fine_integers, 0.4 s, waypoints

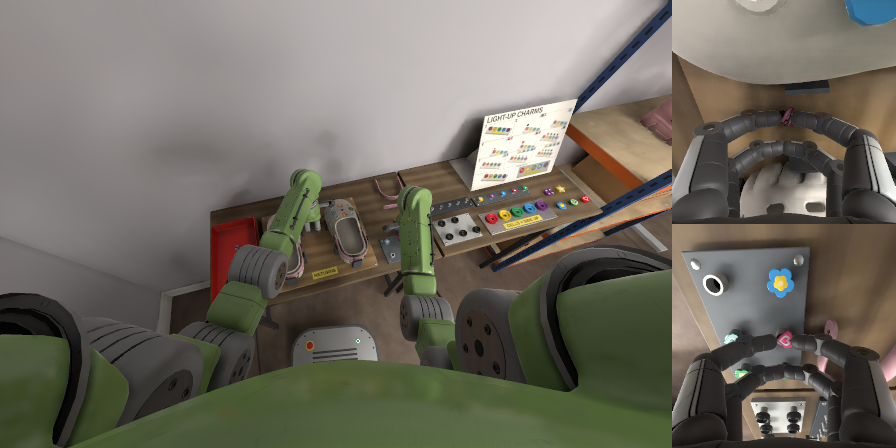R 459 -301 15, 3 -17 -99, 98 18 0, 13, tips 19 -14 131, 18 15 131, -18 6 131, -18 -6 131. L 547 50 7, 0 1 -100, -100 -10 0, 9, tips 18 14 131, 18 -11 130, -18 -7 130, -18 6 130. Base. Head -5 60. Camera 100 -7 779, 50 -4 -87, -9 -100 0
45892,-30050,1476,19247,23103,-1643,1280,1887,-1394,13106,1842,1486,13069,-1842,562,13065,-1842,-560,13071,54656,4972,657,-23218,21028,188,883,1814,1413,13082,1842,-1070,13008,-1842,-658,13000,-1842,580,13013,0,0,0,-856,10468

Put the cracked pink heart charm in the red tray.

45845,-30108,1414,19122,23263,-1641,0,1862,-388,12436,2242,-215,12069,-1842,-1028,12025,-1842,1032,12031,54642,5016,4714,-23223,21025,197,0,1821,1067,12907,1842,-764,12906,-1842,-275,12803,-1842,351,12904,69,-58,6,-830,10461
